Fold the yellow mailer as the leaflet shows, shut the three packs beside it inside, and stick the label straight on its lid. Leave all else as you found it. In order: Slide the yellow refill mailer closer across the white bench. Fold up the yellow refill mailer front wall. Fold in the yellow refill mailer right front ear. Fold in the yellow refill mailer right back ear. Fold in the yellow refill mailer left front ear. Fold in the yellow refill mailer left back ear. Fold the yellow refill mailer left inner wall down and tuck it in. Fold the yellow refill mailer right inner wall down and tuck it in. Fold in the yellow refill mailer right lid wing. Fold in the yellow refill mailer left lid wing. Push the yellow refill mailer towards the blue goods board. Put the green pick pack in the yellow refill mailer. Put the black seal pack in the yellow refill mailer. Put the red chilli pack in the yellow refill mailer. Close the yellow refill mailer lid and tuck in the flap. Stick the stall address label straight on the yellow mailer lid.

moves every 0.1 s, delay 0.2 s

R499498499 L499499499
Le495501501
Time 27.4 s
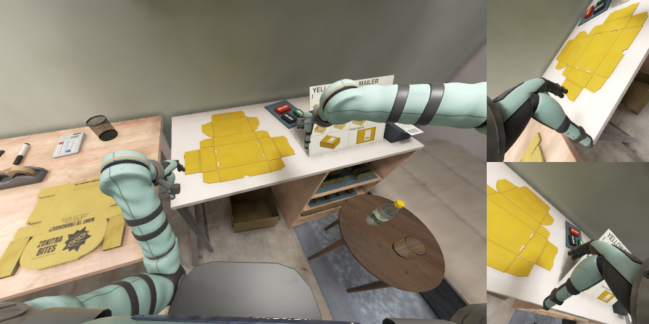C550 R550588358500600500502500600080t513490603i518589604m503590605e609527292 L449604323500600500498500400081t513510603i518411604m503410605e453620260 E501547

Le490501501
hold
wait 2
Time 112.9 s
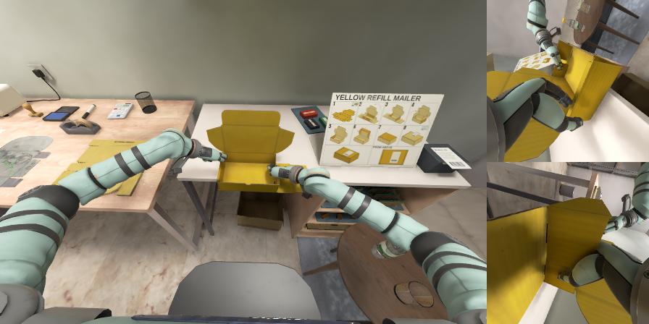C550 R532631359498555583400495501000t512533604i517542605m505543605e606597272 L473620359505588548400503505030t513483605i515442604m504439605e395580293 E501547

R500498504495500500500 L498515502i506490502
R500498503496500501500 Li505489502
R500498503 L498517502i506488502
R500499503499500500500
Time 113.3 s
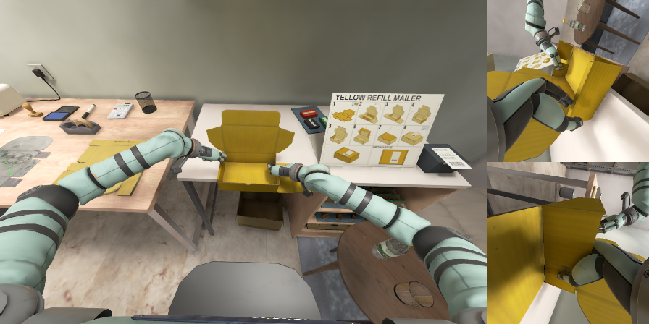C550 R533630359497560580400495501000t513533604i517542605m503543605e607594275 L473619359505588548400503505030t513483605i516442605m504439605e395580293 E501547

L499518501i507487502
Li507487502
L499517502i507487502
Li508487502
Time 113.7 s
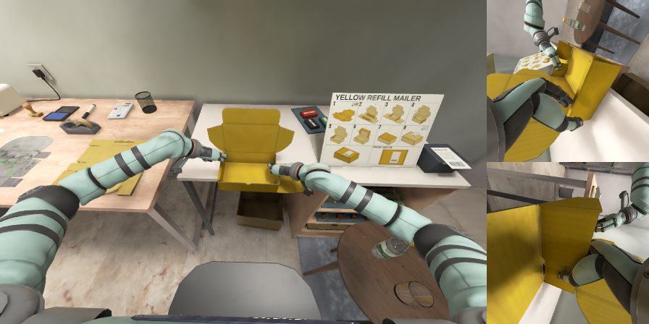C550 R533630360497560580400494501000t513533604i517542605m503543605e607593276 L473620359505588548400503505030t513483605i516441605m504439605e395580293 E501547

hold
Li508486501
Li508486501
Rt504522490i499482490m501493496 L499516501i509485501
R500500501t502509497i499493497m500497499 L499509501
Rt500499500i500501500m500501500 L499501500t500501500i509484501m500499500
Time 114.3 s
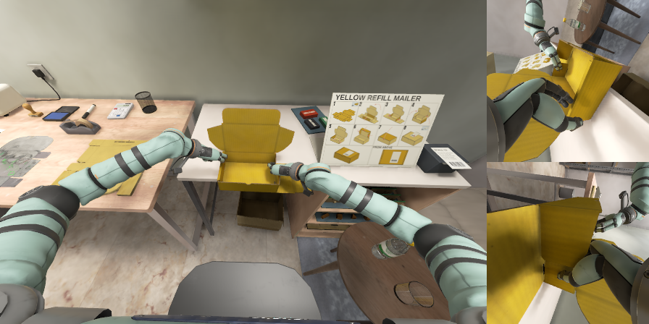C550 R533630360497560580400494501000t513533604i517542605m503543605e608593276 L473620359505588548400503504031t513483605i517440605m504439605e395580293 E501547

R501499501 L501496499
R501498501 L503493499t500502500i503492500m500498500
L505491498499497501500t500503500i495506500m500497500
Rt500499500i500502500m500502500 L508495496498494499500t500505500i494507500m500495500
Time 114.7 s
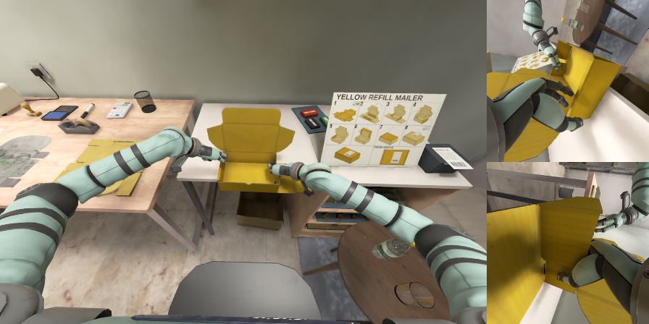C550 R533630359497561579400494501001t513531604i517544606m503544605e608593274 L473619358503588547400501505039t513483605i526426606m504438605e395579292 E501547

R499497498t500492500i500511500m500509500 L511497495496490498500i495506499
Rt500497500i500506500m500505500 L514498495494486497500t500504500i497501499m500497500
R500497499t500494500i500508500m500507500 L517498496492483496500t500504500i498498500m500496500
R500494499t500498500i500502500m500502500 L519498496491480495500t500502500i499499500m500498500
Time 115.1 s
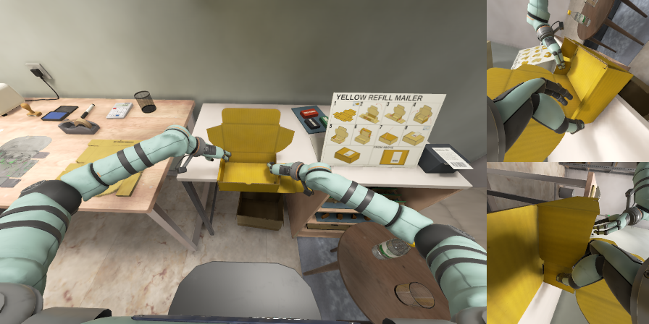C550 R533630359497561579400494501009t513527605i517549605m503549605e608593274 L476617357499591542400503493042t513488605i519433606m504433605e396578294 E501547

R500481496t500493500i500507500m500507500 L519498495491478495500t500505500i499496500m500495500
R499468492t500498500i500502500m500502500 L519498494490476495500t500502500i500498500m500498500
R500469489t500494500i500506500m500507500 L519498494490475494500t500506500i500494500m500495500
R501477488t500499500i500501500m500502500 L518499495490475494500t500502500i500498500m500498500
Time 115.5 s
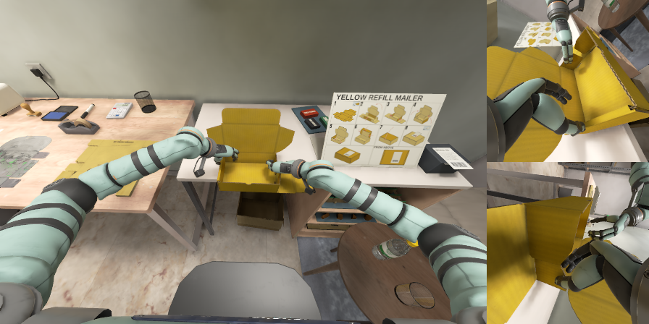C550 R533624358497561579400494501020t513522605i517555605m503555605e609592274 L484617355495596529408506462050t512491605i518430605m504429605e402581296 E501547

R503488487499501500500t500493500i500507500m500507500 L516499495490477495500t500507500i500494500m500494500
R505496486498502500500t500499500i500501500m500502500 L515499495491478495500t500503500i500498500m500498500
R508501484498503500500t500494500i500506500m500506500 L512500495492481495500t500507500i500494500m500494500
R511503483497504501500t500499500i500501500m500501500 L510500495493484496500t500503500i500497500m500497500
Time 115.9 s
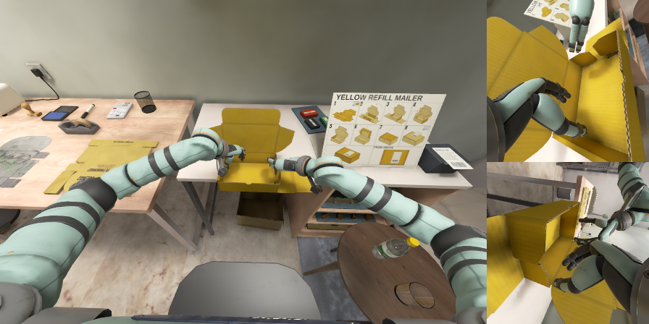C550 R533616353498562579400494502029t513518605i517560606m503560605e612589272 L492617353495599512428505431059t512496605i518425606m504425605e411584299 E501547

R513503481496505501500t500493500i500507500m500507500 L508500495495487497500t500507500i500493500m500493500
R514503480496506500500t500499500i500501500m500501500 L505501496496491498500t500503500i500497500m500497500
R515504479495507500500t500494500i500506500m500506500 L503506497498495499500t500505500i500495500m500494500
R517504479494508501500t500499500i500501500m500501500 L501513497
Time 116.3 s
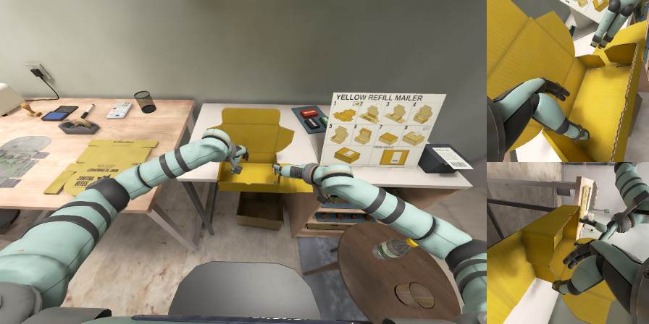C550 R539618345503566575401494509038t512514605i517565606m503565605e616590265 L496618351499600501446501416072t512503605i518418606m504419605e417587301 E501547

R517504478494508501500t500493500i500507500m500507500 L499525498t501507499i500494499m500493500
R517504478494508500500t500498500i500501500m500501500 L499535499
R517504478494509500500t500493500i500506500m500506500e506501478 L499534499t500504499
R517504479494509501500t500498500i500502500m500502500e505501478 L499528499
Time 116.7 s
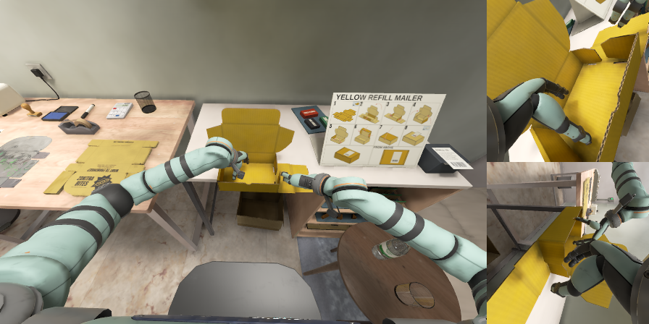C550 R547620336510572569402494521047t512510605i517569606m503569605e619590256 L497627350500600500449500414081t513508604i518413605m504413606e418590299 E501547

R516504479494508501500t500493500i500507500m500507500e506497479 L499520499
R515503480494507500500t501497500i500503500m500503500e506496481 L499514499
R514503481495506500500t501492500i500507500m500507500e506495483 L499509499m500499500
R512503484496505500500t500491500i500509500m500509500
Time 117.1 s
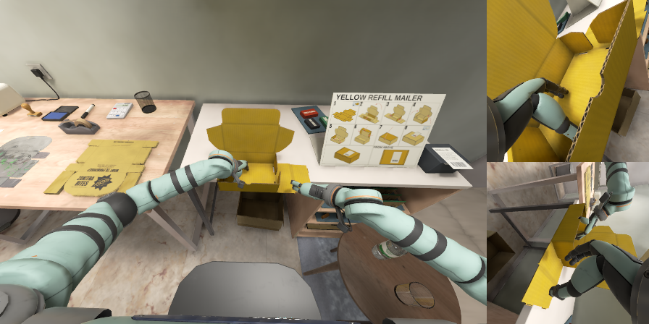C550 R555622327518578560406495534057t512504605i517574606m503574605e623590246 L497637351500600501448501414081t513511603i518413605m503411605e419595296 E501547

R508502492497504500500
Li500498499
Lt501499500m501500502
Li500497499m501499502
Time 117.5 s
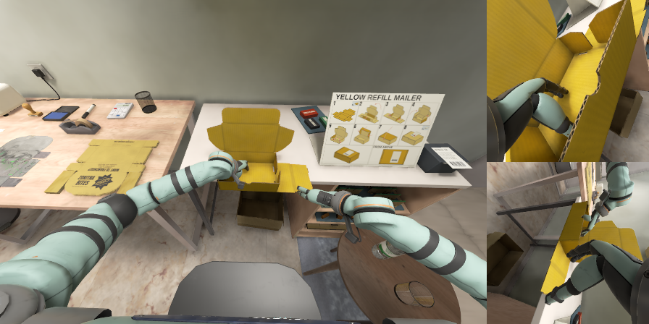C550 R559624321521581555409497540076t512495605i518584606m503583605e625587241 L497638352501600502448502414081t512511603i518413605m503411604e419596296 E501547

hold
Li500496499m501499502
Li500499500
Lt501498501m501499502
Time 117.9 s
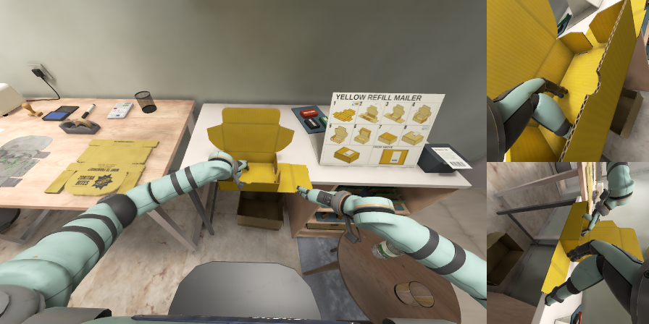C550 R559624321521581554409497540077t512495605i518584606m503584605e625587241 L497637351501600503448503414081t513511603i518410604m503411605e419596296 E501547

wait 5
Lt501498500m501498501
hold
hold
hold
Lt501497500
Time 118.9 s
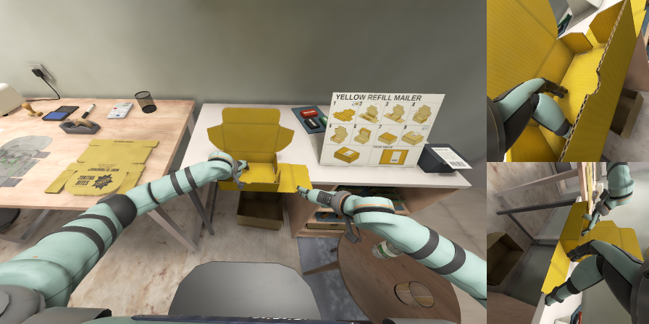C550 R559623321521581555409497540077t512495605i518584606m503584605e625588241 L497637351501600503449503414081t513511603i518411604m503410605e419596296 E501547

R496505507499500501500
R489516519496501503500 Lt501496501
R482522529493501505500 L500508501t501495501
R479519533490501506500 Lt501494502
R477513532487500508500 Lm502499501
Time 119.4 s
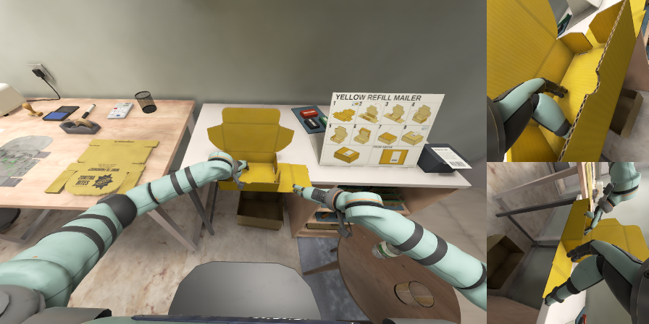C550 R556628327519584551409496541077t512495605i518584606m503584605e623591245 L497637352501600503449503414081t513510602i518411604m503410605e419596296 E501547

R477507529484499511500
R475502523481500511500 Lt501495501
R470498514477501509500 Lt501496501
R469497503478501506500
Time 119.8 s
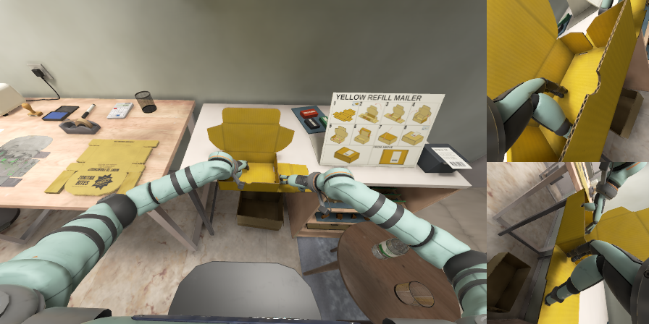C550 R546634339507595532410493542077t512495605i518584606m503584605e615594262 L497637351501600503449503414081t513509603i518411604m504410605e420596296 E501547

R474498491486500503500i500500499
R483500487494500501500 Lm501498501
R493500492498500500500i501500499 Lt500496500
hold
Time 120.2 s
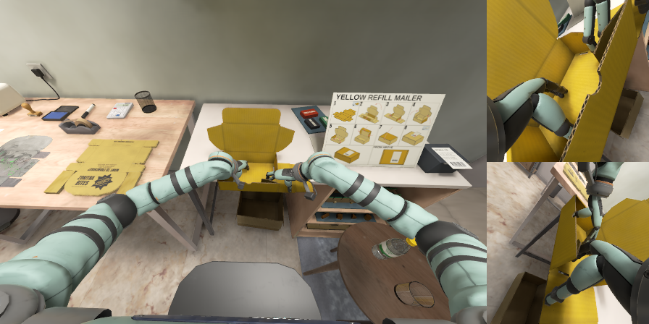C550 R534634337500600506411498545076t512495605i517583606m503584605e608592276 L497637351501600503449503414081t514510603i518411604m504411605e420596295 E501547

R500499500 Lt500496501
R503499504 Lm501498501
R510499512502500500500i500501500
R520499514508499499500
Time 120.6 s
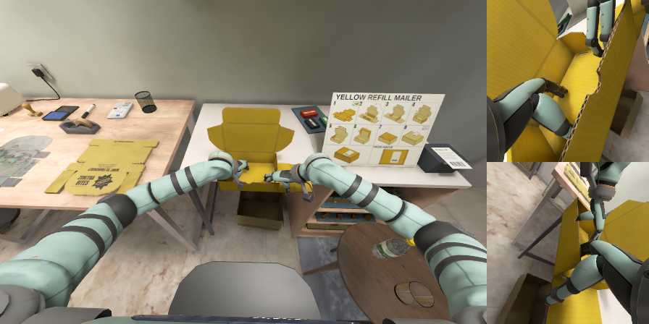C550 R532634336501600505411498545076t512495605i518583605m503584605e608592276 L497637351501600503449503414081t513509603i518411604m504411605e420596296 E501547

R529500507517499497500e514504473 Lt499496500
R532501495523499494500e519508459
R529500482524499490500e519508453 Lm500497500
R524499470522499488500e516508449 Lt499497501
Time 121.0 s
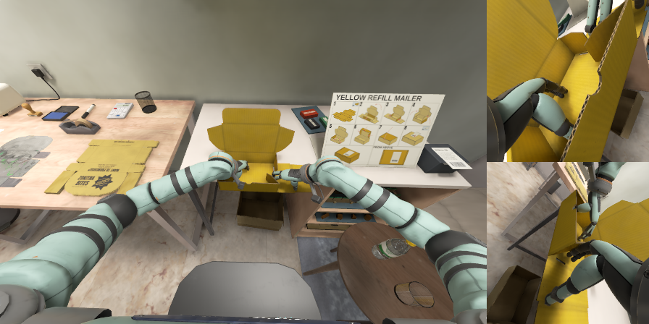C550 R542634340503597523410493543077t512495605i518584605m503584605e611593271 L497638351501600503449503414081t514509603i518411604m504411606e420596296 E501547

R520498462519499487500e512507443
R514499466514500490500e506506452
R506499482507500495500i500499500
hold
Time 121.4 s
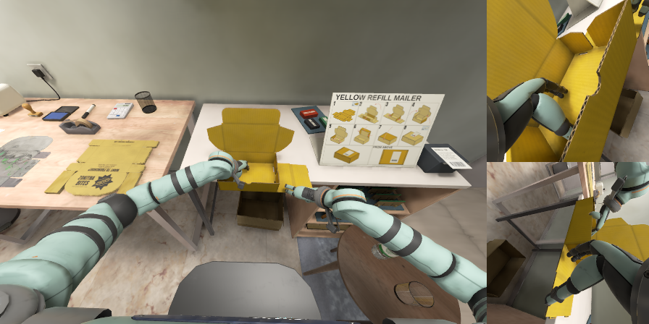C550 R553633327519583552408496540077t512495605i518584605m503584605e618596249 L497638352500600502449502414081t513508603i518411604m503411605e420596296 E501547

hold
Lt500497500m502497501
hold
hold
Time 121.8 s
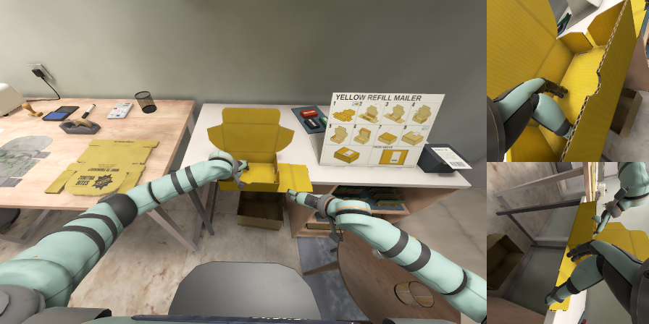C550 R554633324521581555408497539076t512495605i518583605m503584605e619596242 L497637351500600502449502414081t513508603i518411604m503411605e420596296 E501547

Lt500497501
hold
Lm501498501
hold
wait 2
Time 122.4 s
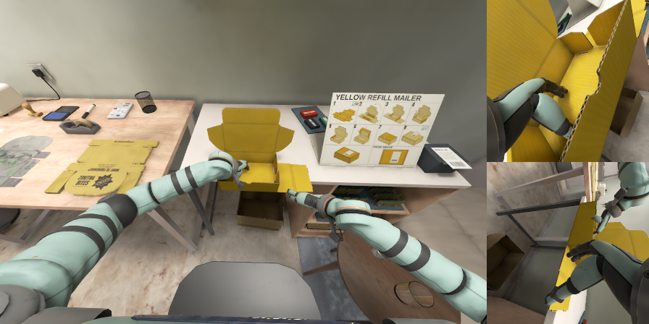C550 R554633324521581555408497539076t512495605i518583605m503584605e619596243 L497637352501600503449502414081t513508603i518411604m503410605e420596296 E501547

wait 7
Lt501497500
hold
hold
R519504498
R538509495
R542512494
R538514495
R524520503
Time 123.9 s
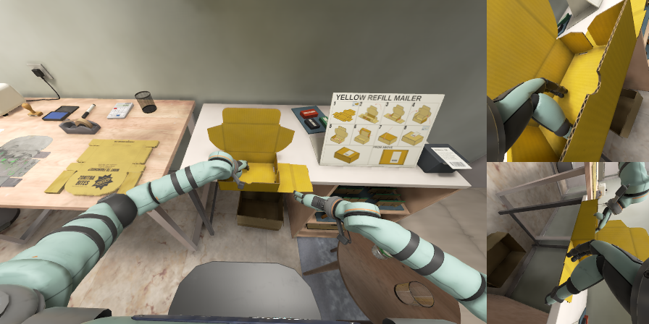C550 R562635323521581555408497539076t512495605i518583605m503584605e624590239 L497637351501600503449502414081t513508603i518411604m504410605e420596296 E501547

R509525513
R502520522 Lm502498500
R501510528t500501500i500499500m500499500
R501503528t500503501i500497501m500498500
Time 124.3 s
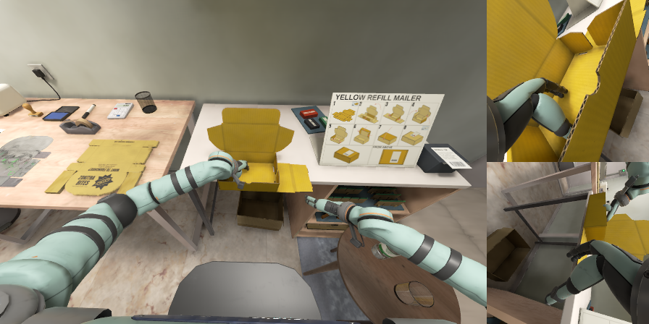C550 R572644324520581555408496539076t512495605i518583605m503584605e626585237 L497637352500600503449502414081t513508603i518411604m503410605e419596296 E501547

R500497524501499497500t500508501i500494501m500497500
R498490513508496486500t500500499i500501500m499500500 Lt500498501
R496484502515493476500i500502500 Lm502501501
R497479497516494476500t500496499
